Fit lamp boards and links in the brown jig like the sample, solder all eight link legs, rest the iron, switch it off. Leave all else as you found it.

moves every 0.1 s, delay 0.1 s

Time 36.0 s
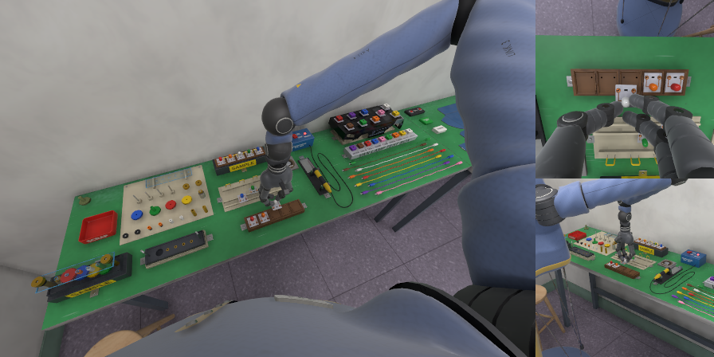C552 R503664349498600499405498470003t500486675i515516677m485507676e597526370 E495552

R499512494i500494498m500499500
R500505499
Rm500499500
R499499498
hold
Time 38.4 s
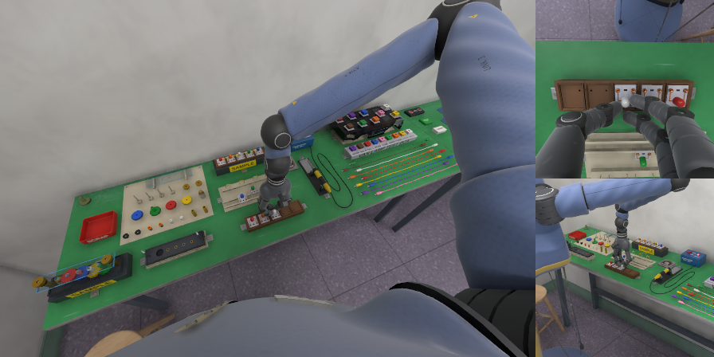C552 R503673345498600499405498469005t500485675i515517676m485508676e595534372 E495552

R498480500t500496501i500503501m500502500e502484496
R493478508499497499500t500498500i500499500m500506501
R486483517497495498500t500499500i500497500m500507501
R477489529494492497500m500507501
R470494539492490497500m500504501e470494506
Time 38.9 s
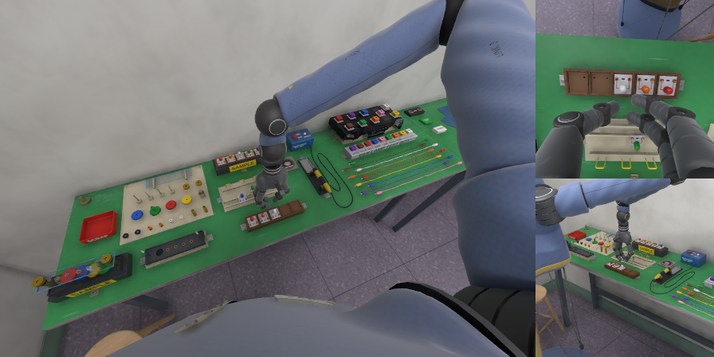C552 R499664351500600496407498464014t500480676i515519677m485515677e592526372 E495552

R467496544492489497500i500500501
R467497543492488497500m500501501
R469500539493489497500
R473504534494491498500
R482510523497494499500e470508505
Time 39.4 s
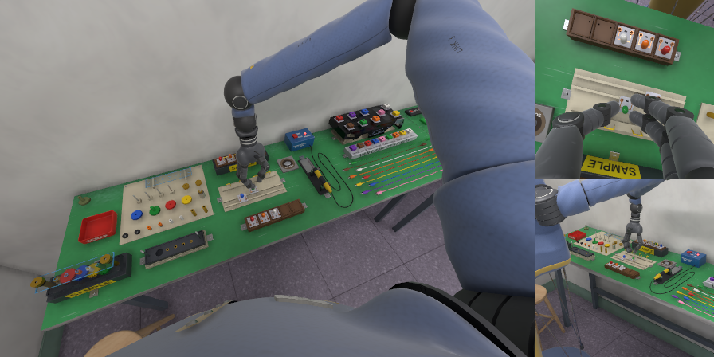C552 R482663373508598480416496446016t500480676i515519678m485518678e571525375 E495552

R491516511499496499500e480511504
R497514503e489508502
R500507500e497506501
R499500499
hold
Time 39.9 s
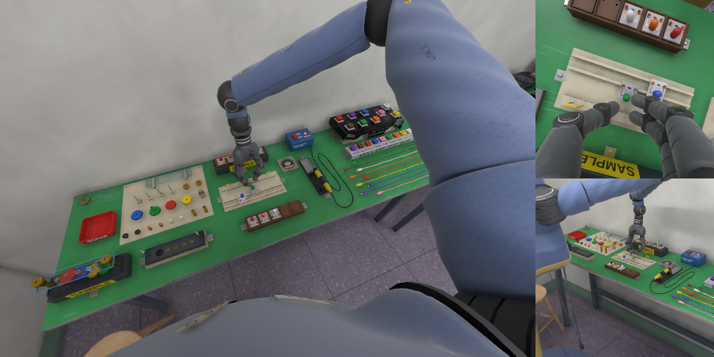C552 R479669378510597478419496442016t500480676i515519678m485518678e562529377 E495552

hold
hold
hold
R499506498499500500500
R499513497497500501500
R500515497
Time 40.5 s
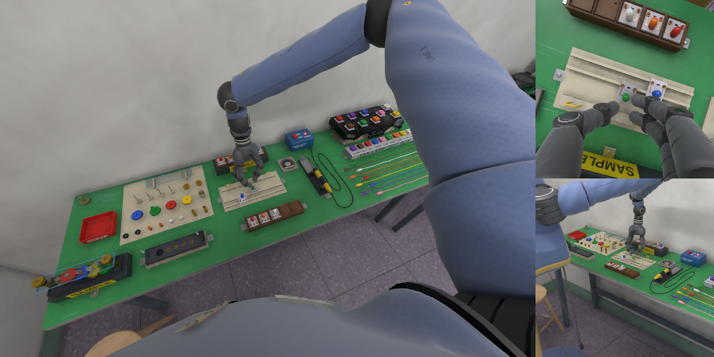C552 R478670378510597478419495442016t500480676i515519678m485518678e561530377 E495552

R500512497499499500500
R500508496
R499505496500500500500t500503501i500495500m500495500
R500503498t500504500
R501504499t500505500i500496500m500495500
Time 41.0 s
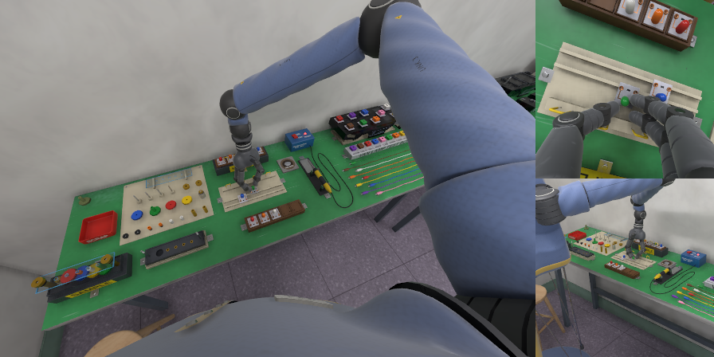C552 R478676376510596475419493442014t500481676i515517678m485517678e561535378 E495552

Rt500502500i500496500m500495500
Rt500499500i500501500
R501503499t500499500i500501500m500495500
Rm500494500
hold
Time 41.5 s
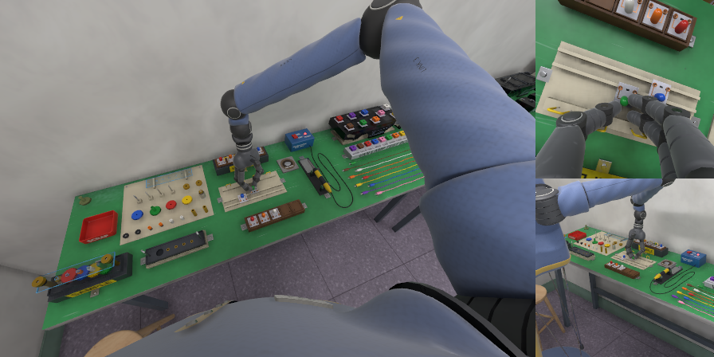C552 R478676377509596475419492441009t500483677i515514678m485515678e562535378 E495552

R502502499m500494500
Rm500494500
Rt500502500i500499500m500499500
Rt500505498i500497499m500497498
Rt500508497i500494498m500495497
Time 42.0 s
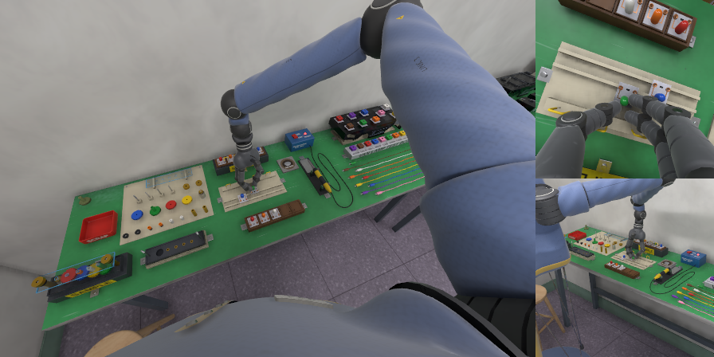C552 R478676377509597475419492441008t500483677i515515678m485511679e562535378 E495552

R500500499t500508497i500493498m500494498
R500492499t500506498i500493498
R500482498e499487498
R502472497t500501500i500496499m500501501
R505469494501500500500t500500501m500500501
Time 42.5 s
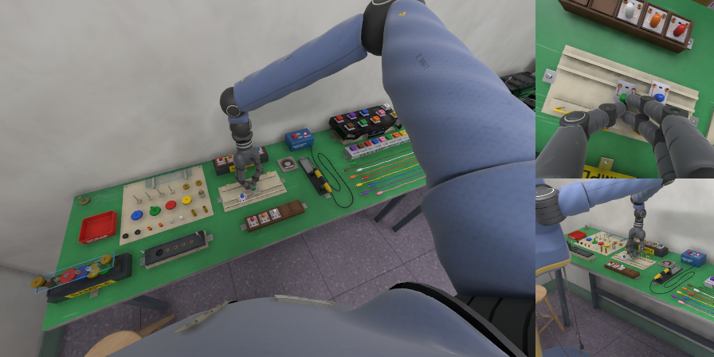C553 R479673376509596475419493442000t500490674i515509676m485505676e562532377 E495552

R516477486503501501500t500501500m500499500
R520489482504502502500t500501502i500499502m500500502
R512496489t500502501m500501501
R502499497t500499501i500501501
Rt500502499i500498499m500498499
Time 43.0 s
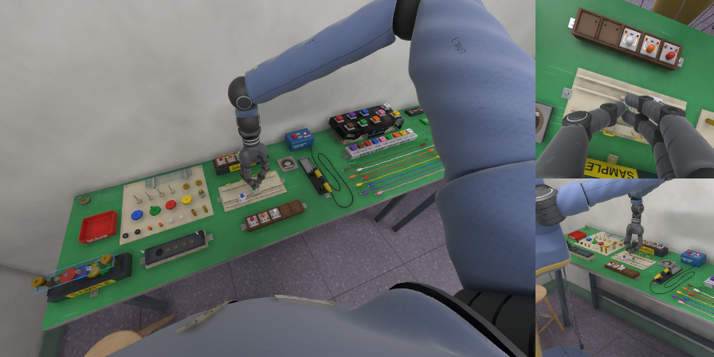C552 R485663371507598480418494443000t500491676i515509678m485506678e573525375 E495552

Rt500505498i500496498m500495498
Rt500507497i500494498m500494498
Rm500495498
R498501501499503500500t500503498i500499499m500498498
R495504504498506499500t500495500i500506500m500505500
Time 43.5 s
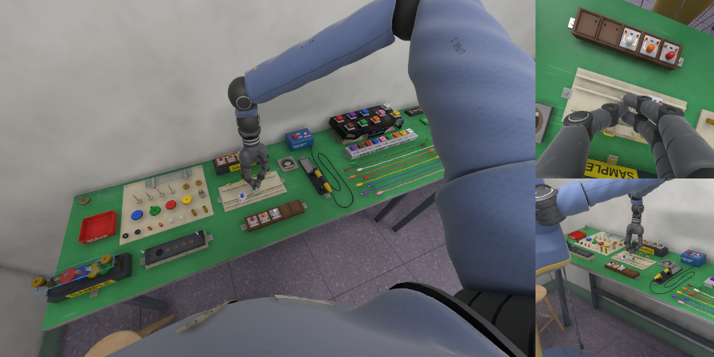C552 R485663371507598479418494443000t500493675i515506677m485505677e574525375 E495552

R493508508497510498500t500489501i500511501m500512501
R491511511497513497500t500488501i500511501m500513501
R492510510497513497500t500492501i500508501m500509501
R494507507497510498500
R496504504499506499500
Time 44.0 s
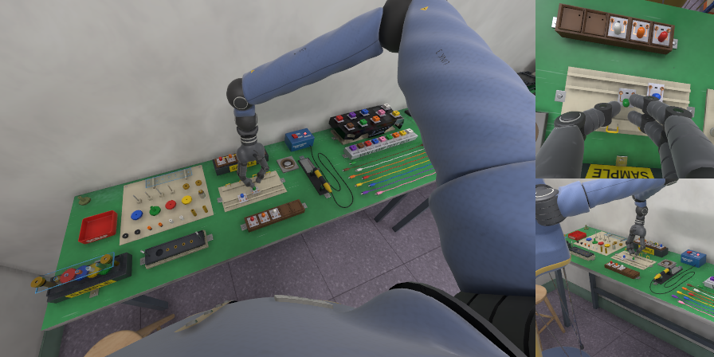C552 R482668375506596473409494460013t500481676i515517678m485517678e570532376 E495552

R497501501500503500500
hold
hold
hold
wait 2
R499503498502499501500
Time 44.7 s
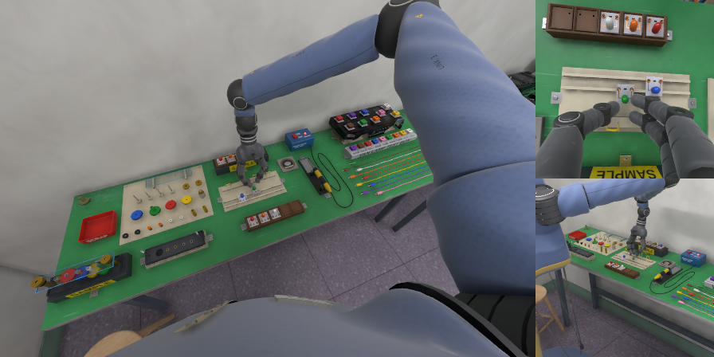C552 R481669377505596471406494465015t500481676i515518678m485518678e570535377 E495552

R499508498505498502500
R500511497505499502500
R500512496504499502500e503506500
R499510496
R499507497t500504500i500496500m500496500
